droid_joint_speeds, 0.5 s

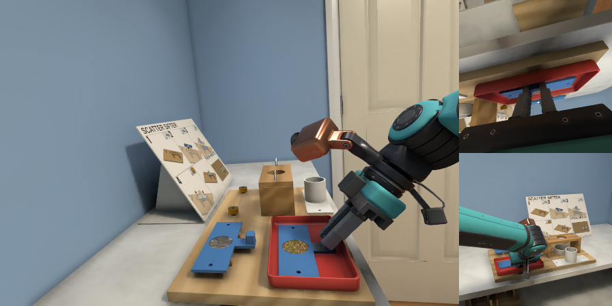R joints 6 -24 139 48 52 -86, 465 88 47, 40 54 -74, -81 59 0, 17. Camera 162 400 279, 90 -41 -16, -43 -90 -10

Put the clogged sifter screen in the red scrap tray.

[0.00, -0.01, -0.01, -0.01, 0.01, 0.02, 0.69]
